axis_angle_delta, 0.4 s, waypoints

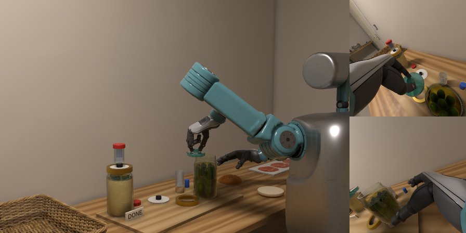R 509 194 123, -23 91 -34, 97 25 0, 96, tips 15 -12 123, 21 106 124, 4 106 125. L 424 375 219, 31 2 -95, 0 -100 -2, 10, tips 15 -29 124, 15 -61 125, 7 -45 63. Base. Camera -959 930 529, 94 -32 -13, -32 -95 -1

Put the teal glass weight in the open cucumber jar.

right position: 0.0 -0.1 0.0
left position: 4.7 -5.8 0.5; rotation: -0.01 -0.05 -1.00 9.1; gripper: 0.0; thumb: 0.2 -1.5 -0.4; index: 0.2 1.5 -0.5; middle: 0.0 0.0 0.0
base: 0.0 0.0 0.0
